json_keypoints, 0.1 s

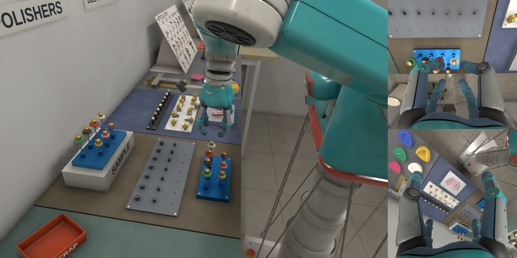R 354 -223 1182, 0 0 -100, 0 100 0, 126, tips 0 -73 123, 72 0 123, 0 72 123, -72 0 123. L 376 114 979, 0 0 -100, 78 -63 1, 42, tips 0 28 124, 28 0 123, 0 -27 124, -27 0 124. Camera 293 676 1341, 20 -81 -55, -96 -26 4
{"right": {"points": [354.5, -223.6, 1302.1, 354.2, -296.5, 1182.1, 354.3, -150.4, 1182.1], "thumb": [0.0, -72.5, 123.2], "index": [72.4, 0.0, 123.3], "middle": [0.0, 72.4, 123.3], "ring": [-72.4, 0.0, 123.3]}, "left": {"points": [375.5, 114.8, 1098.8, 400.3, 94.7, 979.0, 351.9, 134.2, 978.7], "thumb": [0.0, 28.4, 123.9], "index": [28.0, 0.0, 123.3], "middle": [0.0, -27.5, 123.9], "ring": [-27.5, 0.0, 123.6]}}

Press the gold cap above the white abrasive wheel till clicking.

{"right": {"points": [355.1, -223.5, 1301.7, 354.6, -296.5, 1181.6, 354.8, -150.4, 1181.7]}, "left": {"points": [372.2, 139.8, 1141.5, 403.4, 114.4, 1021.6, 341.6, 164.7, 1021.3], "thumb": [0.0, 36.4, 122.9], "index": [37.0, 0.0, 122.5], "middle": [0.0, -36.9, 123.1], "ring": [-36.5, 0.0, 122.8]}}
